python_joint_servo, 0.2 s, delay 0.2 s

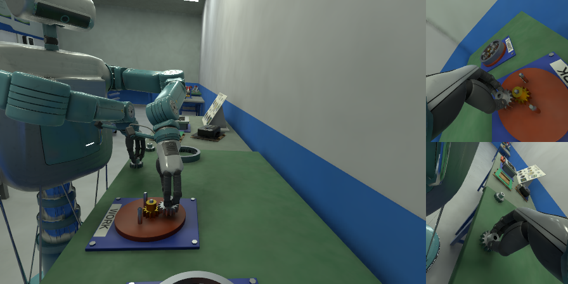R joints 92 1 -104 109 73 -42 12, 269 146 913, 0 0 -100, -19 98 0, 15, tips 15 32 123, 23 61 125, 7 63 124. L joints 98 5 -105 73 70 -44 42, 575 -80 945, 2 -1 -100, -78 63 -2, 14, tips 15 -32 124, 24 -61 126, 6 -61 125. Torso joints 305. Base. Camera 857 -493 1231, -37 89 -27, 91 41 7
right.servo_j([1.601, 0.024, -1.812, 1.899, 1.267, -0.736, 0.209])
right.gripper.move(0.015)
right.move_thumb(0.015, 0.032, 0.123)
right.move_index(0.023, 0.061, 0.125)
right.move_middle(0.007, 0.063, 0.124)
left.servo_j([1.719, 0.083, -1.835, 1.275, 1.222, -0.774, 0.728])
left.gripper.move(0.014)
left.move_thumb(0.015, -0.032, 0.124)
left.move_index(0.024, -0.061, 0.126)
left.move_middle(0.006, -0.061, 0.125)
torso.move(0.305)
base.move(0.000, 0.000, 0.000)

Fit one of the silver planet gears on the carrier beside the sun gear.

right.gripper.move(0.000)
right.move_thumb(0.018, 0.056, 0.114)
right.move_index(0.021, 0.049, 0.121)
right.move_middle(0.006, 0.049, 0.118)
left.servo_j([1.695, 0.078, -1.842, 1.262, 1.199, -0.760, 0.734])
left.gripper.move(0.000)
left.move_thumb(0.017, -0.049, 0.118)
left.move_index(0.022, -0.050, 0.122)
left.move_middle(0.006, -0.053, 0.122)
